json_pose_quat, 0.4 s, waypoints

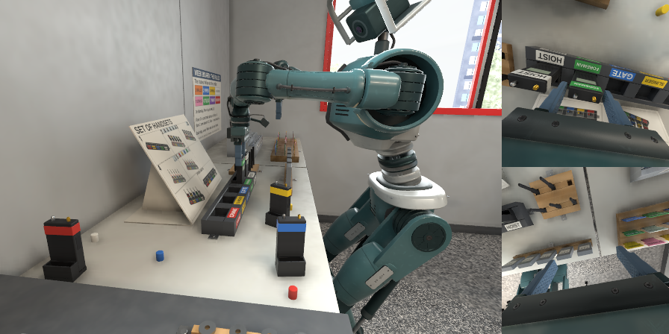R 328 -404 252, -1 0 -100, 0 -100 0, 110. L 444 -47 120, 0 0 -100, 0 100 0, 67. Base. Camera 280 882 346, 13 -96 -26, -99 -14 2
{"right": {"position": [0.328, -0.404, 0.252], "rotation": [0.002, -1.000, -0.002, 0.006], "gripper": 0.110}, "left": {"position": [0.444, -0.047, 0.120], "rotation": [0.001, 0.002, -1.000, 0.000], "gripper": 0.067}, "base": [0.000, 0.000, 0.000]}

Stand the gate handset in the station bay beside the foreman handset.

{"left": {"position": [0.432, -0.017, 0.205], "rotation": [0.000, 0.006, -1.000, 0.000]}}
